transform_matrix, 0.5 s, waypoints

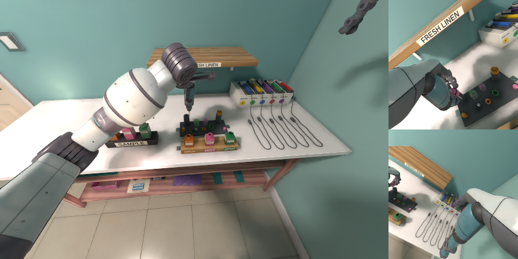R 556 -463 464, 0 0 -100, 100 0 0, 119, tips 21 -14 152, 30 130 154, 6 130 155. L 750 -33 158, 0 0 -100, -100 6 0, 21, tips 21 -37 153, 34 -77 155, 9 -78 154. Base. Head -5 45. Camera 229 -8 514, 70 -7 -71, -10 -100 0
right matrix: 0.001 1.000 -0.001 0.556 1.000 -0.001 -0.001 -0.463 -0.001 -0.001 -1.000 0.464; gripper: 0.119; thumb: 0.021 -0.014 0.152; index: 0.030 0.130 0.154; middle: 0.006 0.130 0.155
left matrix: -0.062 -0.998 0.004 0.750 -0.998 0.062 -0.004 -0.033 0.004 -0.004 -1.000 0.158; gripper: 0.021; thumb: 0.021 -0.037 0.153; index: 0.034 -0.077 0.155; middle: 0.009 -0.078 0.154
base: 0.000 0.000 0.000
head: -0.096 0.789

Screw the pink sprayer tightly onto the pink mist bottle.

right matrix: 0.000 1.000 -0.001 0.556 1.000 0.000 0.000 -0.464 0.000 -0.001 -1.000 0.463
left matrix: -0.073 -0.997 -0.002 0.651 -0.997 0.073 0.005 -0.090 -0.005 0.003 -1.000 0.172; gripper: 0.006; thumb: 0.023 -0.046 0.150; index: 0.033 -0.072 0.153; middle: 0.009 -0.075 0.153
